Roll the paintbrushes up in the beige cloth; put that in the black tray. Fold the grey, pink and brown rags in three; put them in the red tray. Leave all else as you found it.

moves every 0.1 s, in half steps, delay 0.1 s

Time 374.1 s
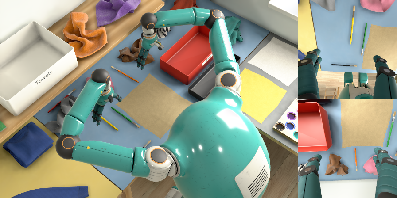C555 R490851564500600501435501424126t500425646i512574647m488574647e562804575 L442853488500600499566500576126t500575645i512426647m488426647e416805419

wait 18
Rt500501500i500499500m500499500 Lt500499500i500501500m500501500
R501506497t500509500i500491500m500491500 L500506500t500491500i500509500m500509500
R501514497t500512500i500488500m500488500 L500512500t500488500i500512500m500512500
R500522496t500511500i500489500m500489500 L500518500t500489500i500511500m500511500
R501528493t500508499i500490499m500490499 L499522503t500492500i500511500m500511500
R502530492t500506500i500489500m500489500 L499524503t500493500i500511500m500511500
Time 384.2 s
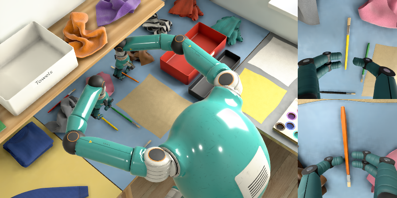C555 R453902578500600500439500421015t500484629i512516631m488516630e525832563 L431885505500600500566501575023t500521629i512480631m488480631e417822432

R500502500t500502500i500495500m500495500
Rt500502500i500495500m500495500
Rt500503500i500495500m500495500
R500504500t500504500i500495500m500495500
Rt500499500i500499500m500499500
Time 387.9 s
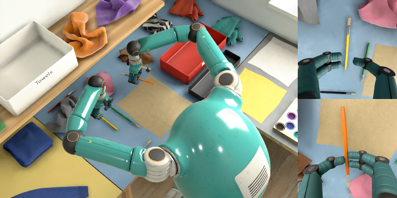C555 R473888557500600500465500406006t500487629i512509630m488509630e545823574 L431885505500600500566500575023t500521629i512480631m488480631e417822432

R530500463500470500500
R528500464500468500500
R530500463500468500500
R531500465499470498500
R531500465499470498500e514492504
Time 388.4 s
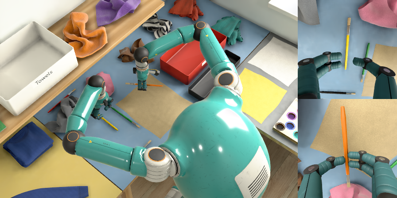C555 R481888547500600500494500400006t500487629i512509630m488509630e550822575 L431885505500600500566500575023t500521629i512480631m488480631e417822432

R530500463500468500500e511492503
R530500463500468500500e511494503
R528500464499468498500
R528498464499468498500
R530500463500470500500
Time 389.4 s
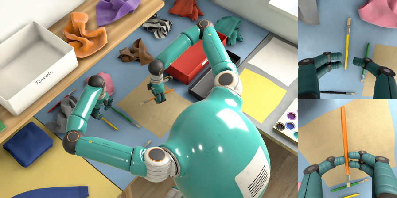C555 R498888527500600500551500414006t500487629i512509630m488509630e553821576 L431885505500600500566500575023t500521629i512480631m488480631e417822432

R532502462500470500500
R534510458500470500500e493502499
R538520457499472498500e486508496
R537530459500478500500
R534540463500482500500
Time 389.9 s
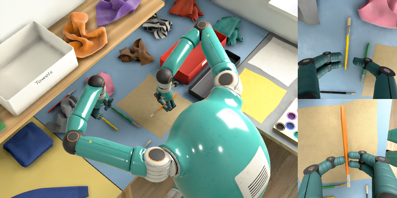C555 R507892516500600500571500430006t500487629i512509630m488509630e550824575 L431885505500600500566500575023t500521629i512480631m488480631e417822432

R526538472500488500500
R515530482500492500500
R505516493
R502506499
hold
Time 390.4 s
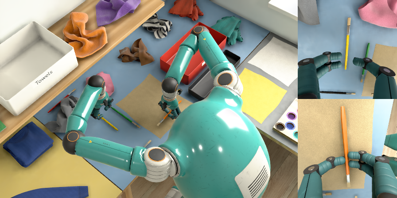C555 R511899512500600500576500435006t500487629i512509630m488509630e548829575 L431885505500600500566501575023t500521629i512480631m488480631e417822432

hold
R500502500
hold
R499504498
R499506498
R500506500
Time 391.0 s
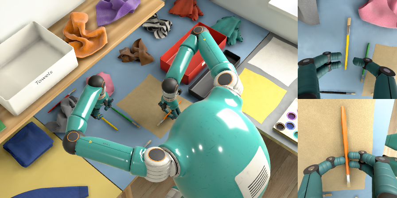C555 R511900511500600500576500435006t500487629i512509630m488509630e548830575 L431885505500600500566501575023t500521629i512480631m488480631e417822432

R500504500
hold
hold
hold
Rt500502499i500499500m500499500
Rt500500501i500499500m500499500
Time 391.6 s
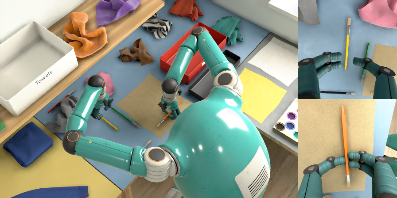C555 R511900511500600500576500435006t500487629i512509630m488510630e548830575 L431885505500600500566501575023t500521629i512480631m488480631e417822432

Rt500498500i500502500m500502500
Rt500497500i500503500m500503500
Rt500496499i500504499m500504499
Ri500505500m500505500
Rt500498500i500505500
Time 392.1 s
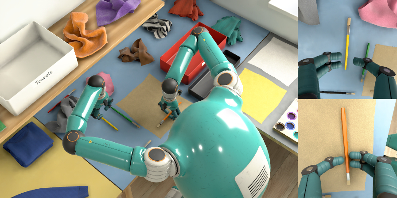C555 R511900511500600500576500435014t500483629i512513630m488514630e548830575 L431885505500600500566501575023t500521629i512480631m488480631e417822432

Rm500503501
hold
hold
Rm500501500
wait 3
R500486500
R500468500
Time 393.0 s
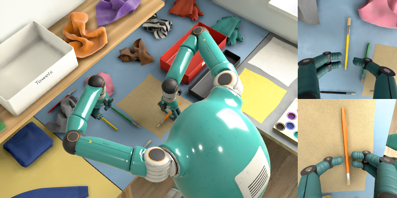C555 R511900511500600500576500435018t500482629i512517630m488517631e548830575 L431885505500600500566501575023t500521629i512480631m488480631e417822432

R502450508
R502440517
R505440527e540506510
R511444537e555528513
R515446544e559498511
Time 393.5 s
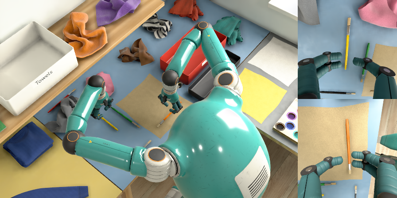C555 R512886516499600500576500435018t500482629i512517630m488517631e556827577 L431885505500600500566500575023t500521629i512480631m488480631e417822432

R512446548
R512446546
R512448548
R513450550
R514454551
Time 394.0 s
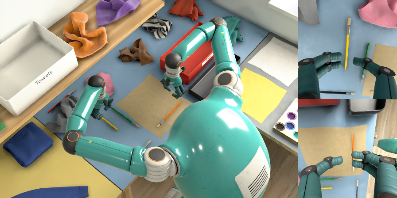C555 R515871529500600500576500435018t500482629i512517630m488517631e572817578 L431885505500600500566500575023t500521629i512480631m488480631e417822432

R517462557
R522470561
R523476563
R522480565500500500500
R522480565
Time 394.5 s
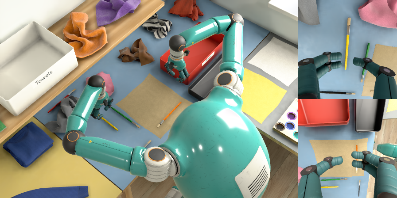C555 R521862544500600500576500435018t500482629i512517630m488517631e590810575 L431885505500600500566500575023t500521629i512480631m488480631e417822432

R523480567500500500500
R525480566
R523482563
R519484551
R513488536
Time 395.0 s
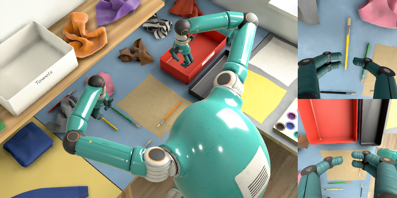C555 R527857562500600500576500435018t500482629i512517630m488517631e601806570 L431885505500600500566500575023t500521629i512480631m488480631e417822432

R506494519
hold
hold
hold
L498510501
L497520504
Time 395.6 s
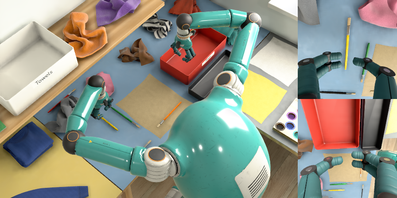C555 R529856566500600500576500435018t500482629i512517630m488517631e602805570 L431885505500600500566500575023t500521629i512480631m488480631e417822432

L496532505
L493540504500502500500
L495544503
L497544504
L499534503
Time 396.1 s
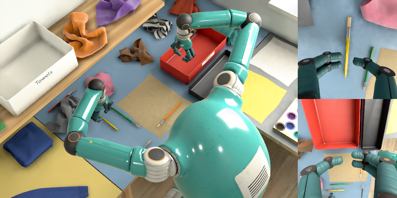C555 R528856565500600500576500435018t500482629i512517630m488517631e602805570 L430896506500600499566501575023t500521629i512480631m488480631e417828433

L498524501
L499512498
hold
L500500500
hold
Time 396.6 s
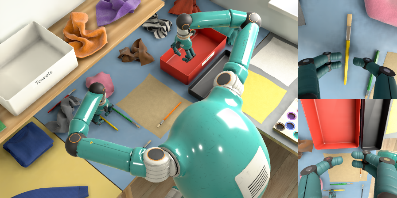C555 R528856565500600500576500435018t500482629i512517630m488517631e602805570 L430899506500600500566500575023t500521629i512480631m488480631e418829433

hold
L500504500
L500506500
L500508500
L500508500
L500508500
L500506500
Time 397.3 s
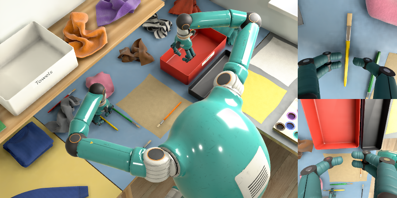C555 R528856565500600500576500435018t500482629i512517630m488517631e602805570 L430901506500600500566500575023t500521629i512480631m488480631e418830434

L500506500
L500508500
L500508500
L500506500
L500506500
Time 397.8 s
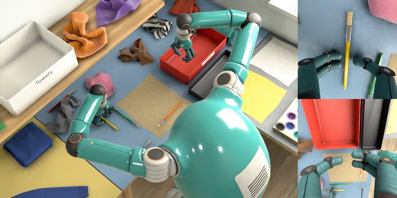C555 R529856565500600500576500435018t500482629i512517630m488517631e602805570 L430902506500600500566500575023t500521629i512481630m488480630e418831434

L500500500i500499500
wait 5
Lt500495500i500505500m500505500
hold
L500502500i500505500m500505500
Lt500497500i500505500m500505500
L500504500i500505500m500505500
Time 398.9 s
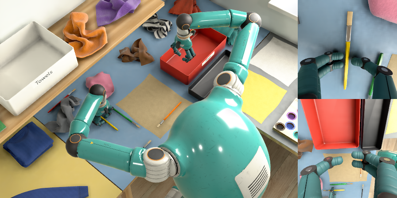C555 R528856565500600500576500435018t500482629i512517630m488517631e602805570 L430902506500600500566500575014t500516629i512485630m488485630e418831434

Lt500497500i500505500m500505500
Lt500497500i500505500m500504500
Lt500497500i500505500m500504500
Lt500501500i500500501m500500501
L500502500t500499499i500500499m500501499
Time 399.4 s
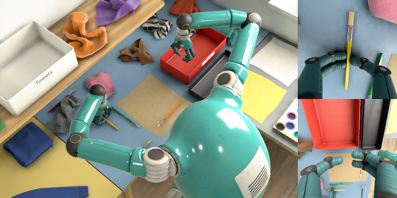C555 R529856565500600500576500435018t500482629i512517630m488517631e602805570 L430902506500600500566500575006t500514629i512491631m488490630e418831434

Lt500498499i500501499m500501499
hold
L500502500t500497499i500502500m500502500
Li500503499
hold
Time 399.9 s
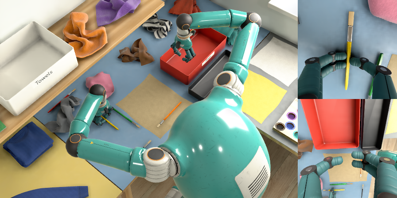C555 R529856565500600500576500435018t500482629i512517630m488517631e602805570 L430902506500600500566500575006t500513629i512490630m488490630e418831434

Lt500497499m500503499
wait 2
L500494500
L500488500
L500482500
L500480500
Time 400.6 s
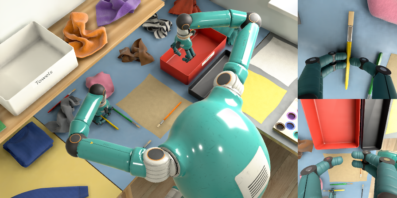C555 R528856565500600500576500435018t500482629i512517630m488517631e602805570 L430901506500600500566500575005t500513629i512491630m488491630e418830434

L500480500
L500482500
L500482500
L500482500
L500488500
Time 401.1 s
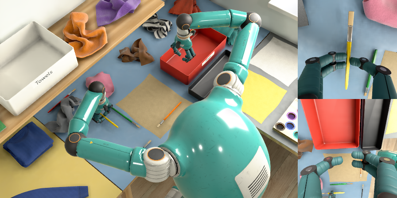C555 R528856565500600500576500435018t500482629i512517630m488517631e602805570 L430896506500600500566500575005t500513629i512491630m488491630e417828433

hold
hold
L513496502502494499500
L530492504502486499500
L548486508500478500500
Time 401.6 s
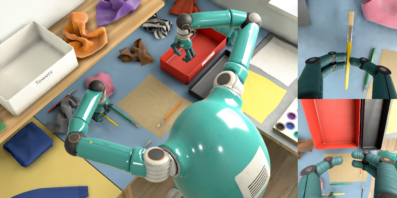C555 R528856565500600500576500435018t500482629i512517630m488517631e602805570 L432894506500600500564500577005t500513629i512491630m488491630e417827434

L559482509500470500500
L562482509499468498500
L559486509499468498500
L557490508500468500500
L553496505500468500500
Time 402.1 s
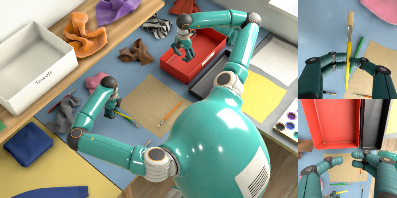C555 R528856565500600500576500435018t500482629i512517630m488517631e602805570 L447890509500600500540500592005t500513629i512491630m488491630e420826440

L551498506499468498500
L551500506501468497500
L550500504502468499500
L549500505500468500500
L549500505499468498500
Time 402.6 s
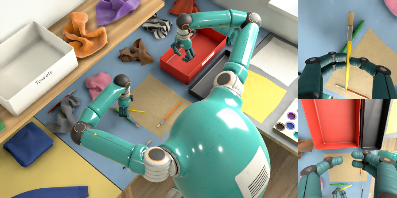C555 R528856565500600500576500435018t500482629i512517630m488517631e602805570 L461890510500600501511499599005t500513629i512491630m488491630e423827447

L550500504499468498500
L550500504500468500500
L550500504500468500500e519496531
L549500505500468500500
L549500505500468500500
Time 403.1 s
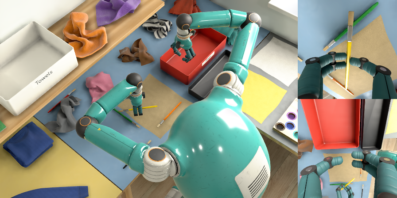C555 R528856565500600500576500435018t500482629i512517630m488517631e602805570 L475890511500600500481500598005t500513629i512491630m488491630e428827454

L550500504499468498500
L550500504499468498500
L551500506500468500500
L549500505500468500500
L549500505502468499500
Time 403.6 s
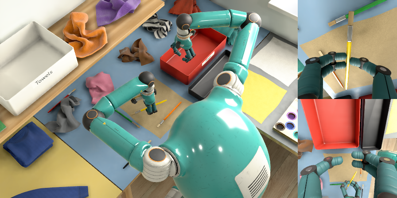C555 R528856565500600500576500435018t500482629i512517630m488517631e602805570 L488890513500600500453500588005t500513629i512491630m488491630e434829463

L550500504502468499500
L554504503499470498500
L553512501499472498500
L552528499500476500500
L545538496500482500500
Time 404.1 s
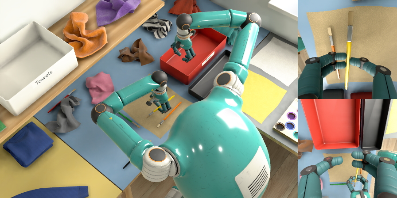C555 R528856565500600500576500435018t500482629i512517630m488517631e602805570 L502891514500600500430500571005t500513629i512491630m488491630e442831470

L534538495500488500500
L520530496500494500500
L511518499502498499500
hold
hold
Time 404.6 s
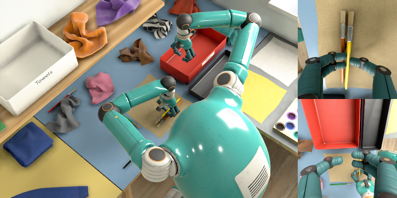C555 R528856565500600500576500435018t500482629i512517630m488517631e602805570 L509899513500600501425500566005t500513629i512491630m488491630e446836472

L498500501500500500500
L500500500
hold
L501500497
hold
L501502497
hold
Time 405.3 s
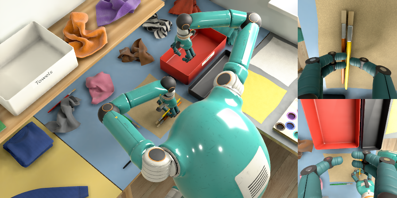C555 R528856565500600500576500435018t500482629i512517630m488517631e602805570 L509899512500600501425500566005t500513629i512491630m488491630e446836472

hold
hold
Lt500499499i500501499m500501499
Lt500500501i500501500m500501500
Lt500502500i500498500m500498500
Lt500503500i500497500m500497500
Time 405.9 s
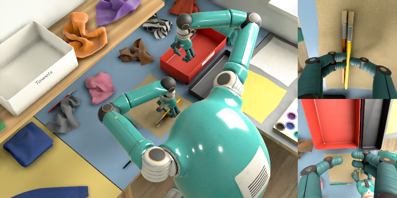C555 R528856565500600500576500435018t500482629i512517630m488517631e602805570 L509899512500600501425500566007t500514630i512490631m488490631e446836472

Lt500504500i500496500m500496500
Lt500504500i500494500m500494500
Lt500502500
hold
hold
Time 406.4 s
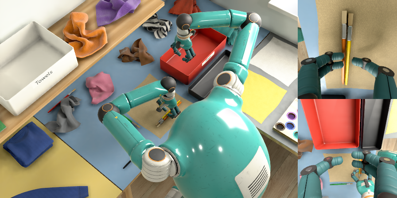C555 R528856565500600500576500435018t500482629i512517630m488517631e602805570 L509899512500600501425500566018t500518630i512483630m488483631e446836472

hold
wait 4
L498486501
L496470500500502500500
L487462500500510500500
L477462499498516501500
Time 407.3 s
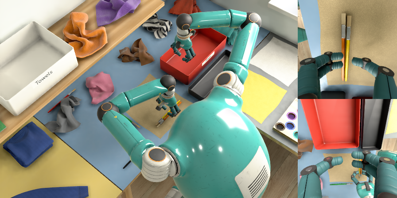C555 R528856565500600500576500435018t500482629i512517630m488517631e602805570 L507893512500600501428500569018t500518630i512483630m488483631e445833472

L467472498498524501500
L461482499500530500500
L458488498500532500500
L458492498498532501500
L458494498498532501500
